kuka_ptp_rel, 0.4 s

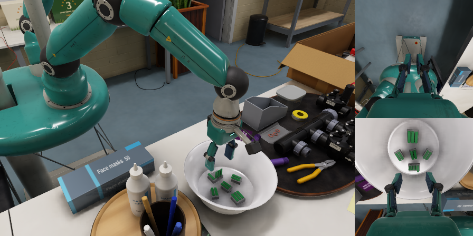R joints 60 31 79 -12 53 36, 305 -659 807, 0 0 -100, -100 0 0, 58. L joints -39 33 84 -16 76 44, 437 -32 1011, 0 0 -100, 0 -100 0, 13. Torso joints 468. Camera -48 -964 1295, 46 65 -61, 82 -57 0

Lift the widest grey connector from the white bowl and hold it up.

R: PTP_REL {A1 0.62, A2 3.48, A3 1.52, A4 -0.68, A5 -5.02, A6 0.70}
L: PTP_REL {A1 0.01, A2 -0.05, A3 0.08, A4 0.00, A5 -0.04, A6 0.00}
